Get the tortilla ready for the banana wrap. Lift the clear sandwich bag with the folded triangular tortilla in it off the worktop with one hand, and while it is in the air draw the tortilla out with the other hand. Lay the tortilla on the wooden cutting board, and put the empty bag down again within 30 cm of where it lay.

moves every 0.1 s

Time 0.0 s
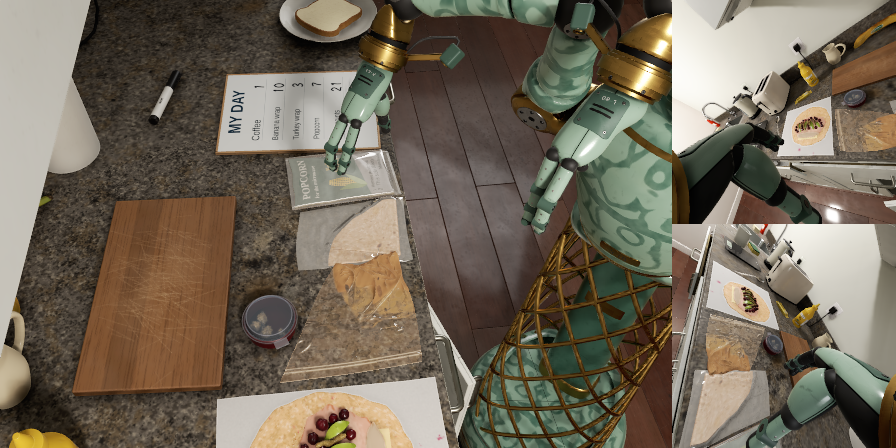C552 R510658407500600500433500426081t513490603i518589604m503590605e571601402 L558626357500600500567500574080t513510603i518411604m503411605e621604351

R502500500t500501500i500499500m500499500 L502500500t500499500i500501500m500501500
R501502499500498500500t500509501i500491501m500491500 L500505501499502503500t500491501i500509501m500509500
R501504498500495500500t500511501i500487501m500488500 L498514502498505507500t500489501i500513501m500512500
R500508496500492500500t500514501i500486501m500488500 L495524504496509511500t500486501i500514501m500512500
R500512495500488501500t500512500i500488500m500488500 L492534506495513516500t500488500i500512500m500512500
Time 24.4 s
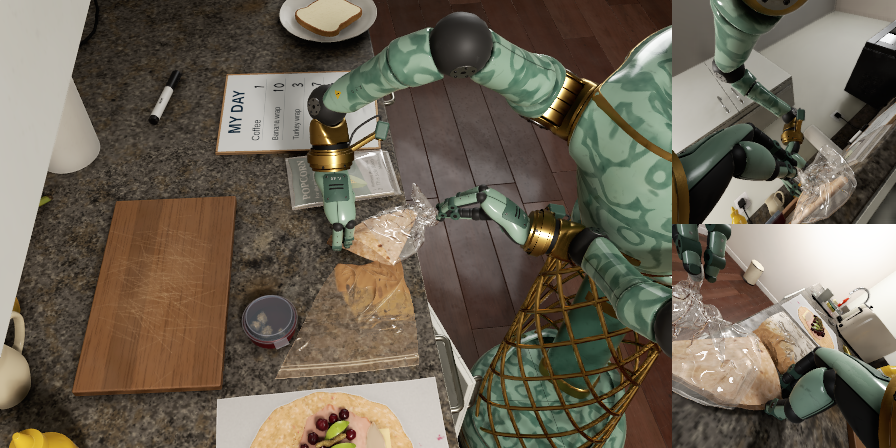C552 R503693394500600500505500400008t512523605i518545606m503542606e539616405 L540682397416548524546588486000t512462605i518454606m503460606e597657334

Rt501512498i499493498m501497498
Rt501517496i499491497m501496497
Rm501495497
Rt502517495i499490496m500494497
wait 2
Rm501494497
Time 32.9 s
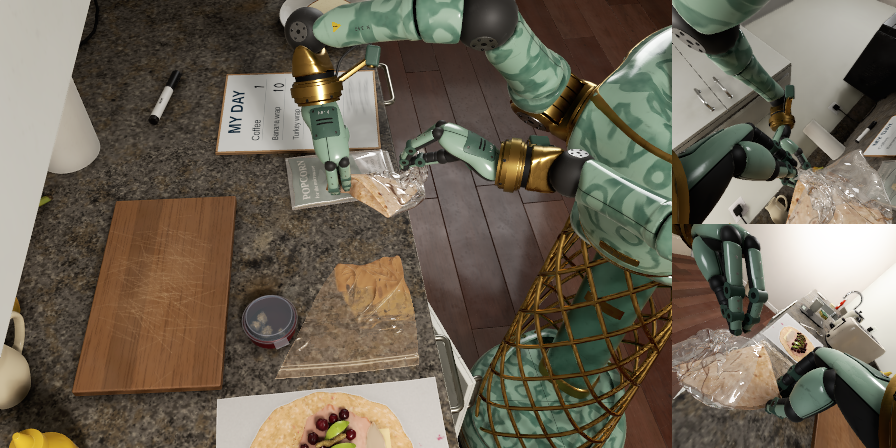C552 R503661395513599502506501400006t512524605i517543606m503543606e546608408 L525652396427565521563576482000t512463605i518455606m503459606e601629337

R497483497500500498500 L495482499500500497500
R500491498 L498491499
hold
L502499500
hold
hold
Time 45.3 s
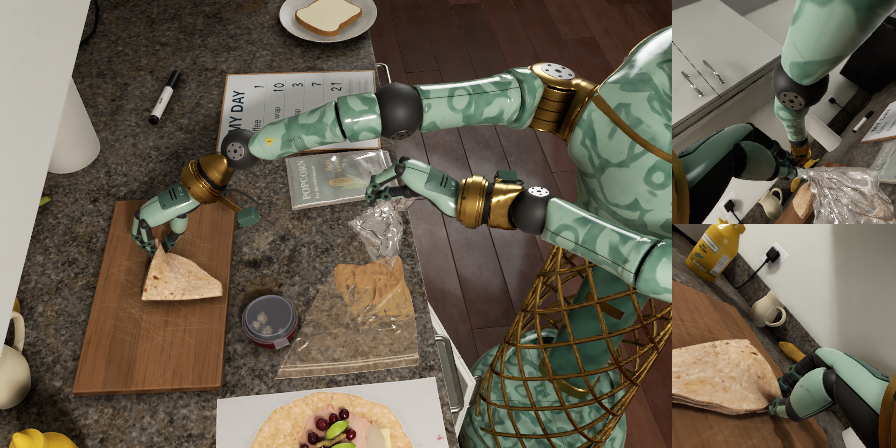C552 R435688388468594488412466466005t509525605i517543606m503544607e523644410 L515661388429567523564574479000t512463605i518454606m503459606e599638335

hold
hold
hold
hold
hold
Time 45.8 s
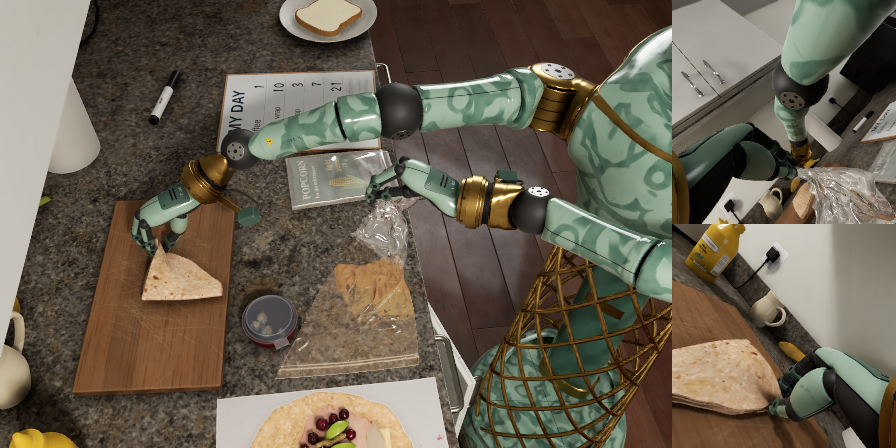C552 R435688388468594488412466466005t509525605i517543606m503544607e523644410 L515661388429567523564574479000t512463605i518454606m503459606e599638335

hold
hold
hold
hold
hold
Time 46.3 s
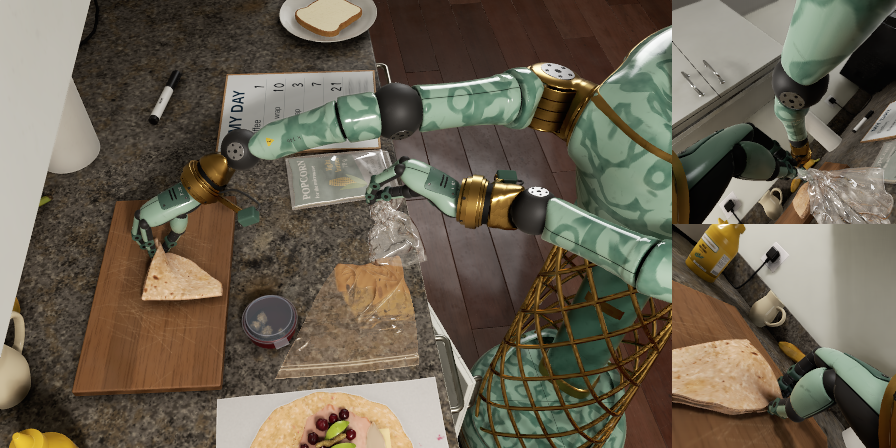C552 R435688388468594488412466466005t509525605i517543606m503544607e523644410 L515661388429567523564574479000t512463605i518454606m503459606e599638335

hold
hold
hold
hold
hold
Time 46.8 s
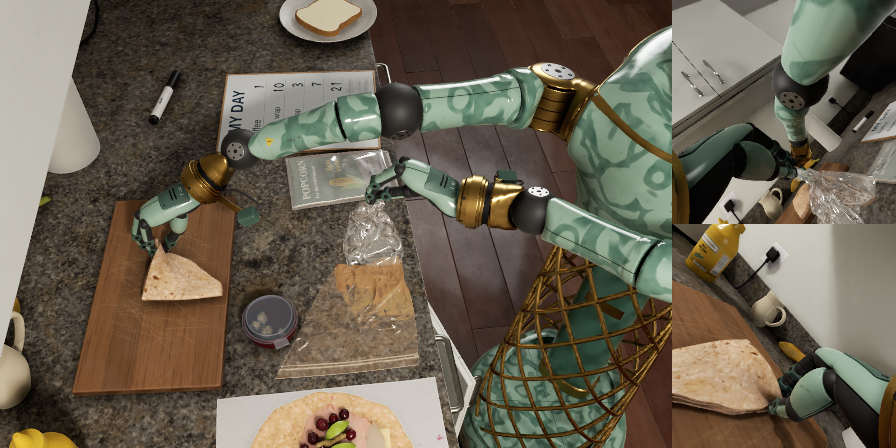C552 R435688388468594488412466466005t509525605i517543606m503544607e523644410 L515661388429567523564574479000t512463605i518454606m503459606e599638335

hold
hold
hold
hold
hold
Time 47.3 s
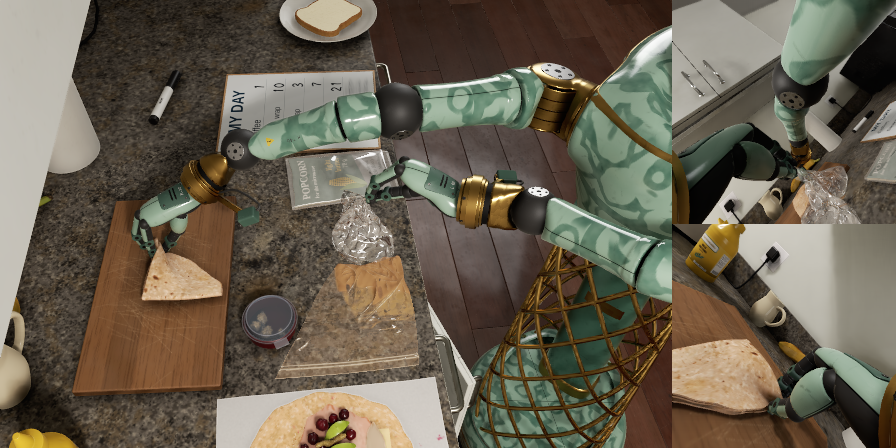C552 R435688388468594488412466466005t509525605i517543606m503544607e523644410 L515661388429567523564574479000t512463605i518454606m503459606e599638335

hold
hold
hold
hold
hold
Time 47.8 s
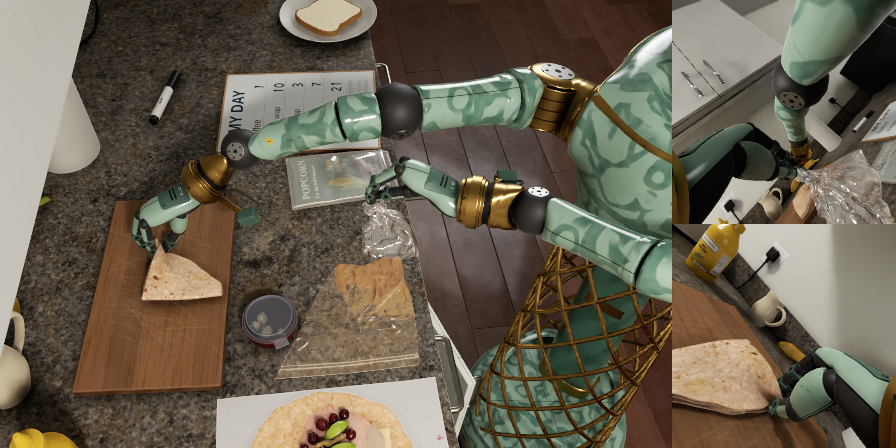C552 R435688388468594488412466466005t509525605i517543606m503544607e523644410 L515661388429567523564574479000t512463605i518454606m503459606e599638335

hold
hold
hold
hold
hold
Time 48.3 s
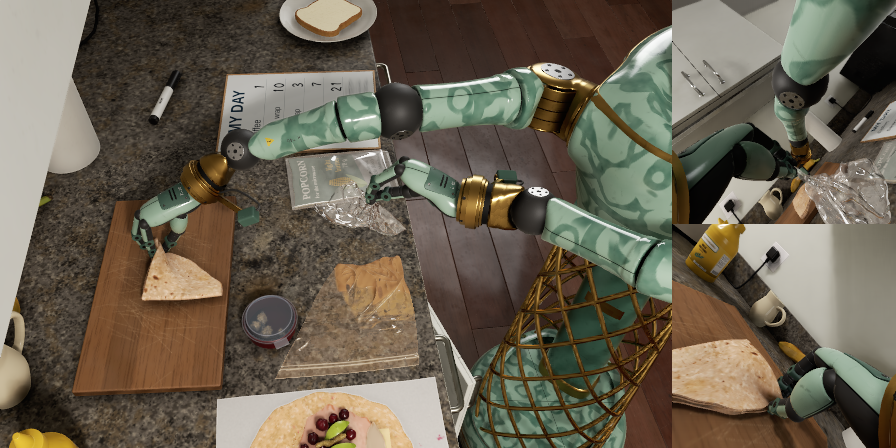C552 R435688388468594488412466466005t509525605i517543606m503544607e523644410 L515661388429567523564574479000t512463605i518454606m503459606e599638335

hold
Rt505513497i500494498m501496498
R504501501t504501499i501507501m500508500
Rt504488499i501523501m500519500
R504500500t503483500i500522500m500520499
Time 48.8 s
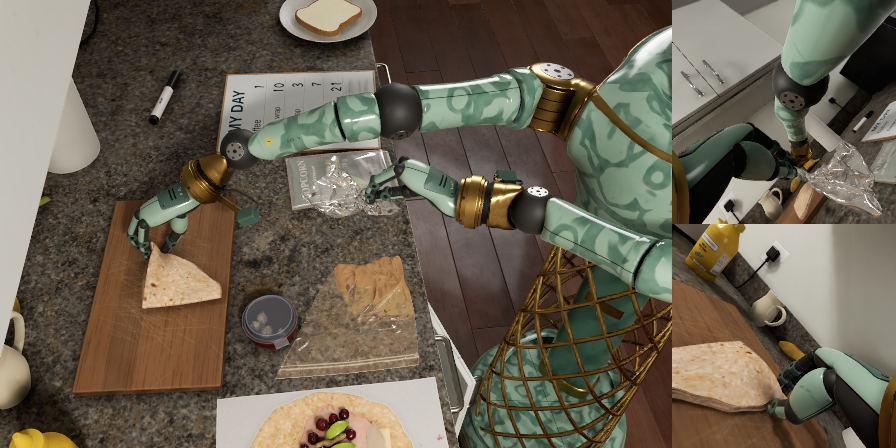C552 R435689388468594488412466466020t512523604i518556607m503555607e522645410 L514661388430567523564574479000t512463605i518454606m503459606e599638335

R505498500t502481500i499518498
R506497501t502482500i500511498m500511499 L502500500
R506495503t501484499i500505499 L498502504500501501500
R506490506t501487499 L494505509500503500500
R507482510t500495499 L491510513500504500500
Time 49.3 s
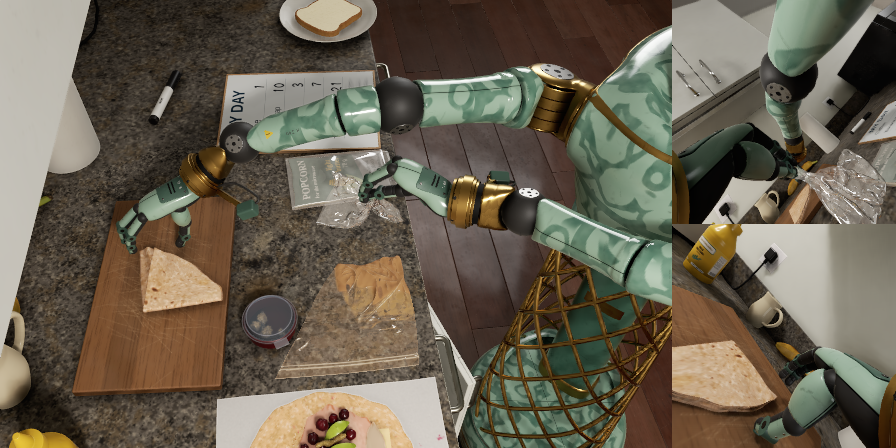C552 R435685389468594488412466466055t514502604i518570605m503570606e523642410 L512663390430567525563574478000t512462605i518454606m503459606e598639336

R509475513t499504500 L490516515500505500500
R512471515t499507501 L494522512
R514470517e507475511 L500526507
R517469518 L505527503
R518469518 L507527502e500530500
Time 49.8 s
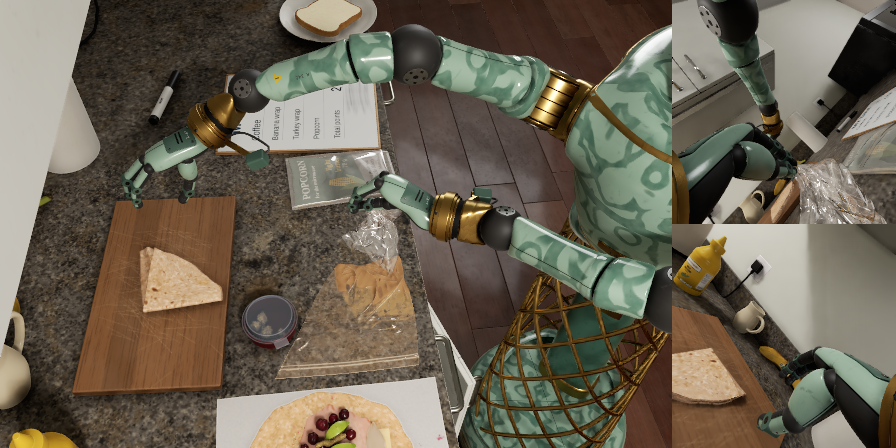C552 R441669398468594488412466466049t512508604i518570605m503570606e528626415 L510676395431567527562574475000t512463605i518454606m503459606e594651340

R516475515 L508525501500501500500e501529499
R512482511 L509523501e502523500
R507491505 L507518500500500500500e501515501
L505513500e501512502
L504507500e500507502
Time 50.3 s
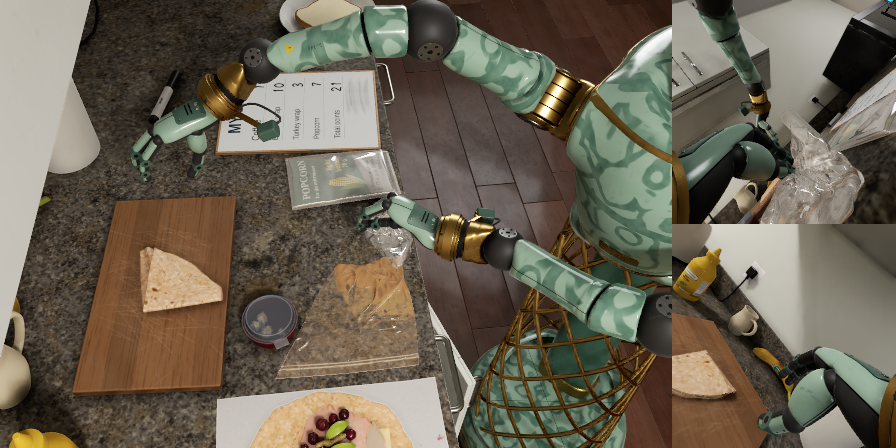C552 R444663401468594488412466466049t512508605i518570605m503570606e532619417 L512686396431567528562574475000t512463605i518454606m503459606e595662339

L503501500
R503499501
hold
hold
hold
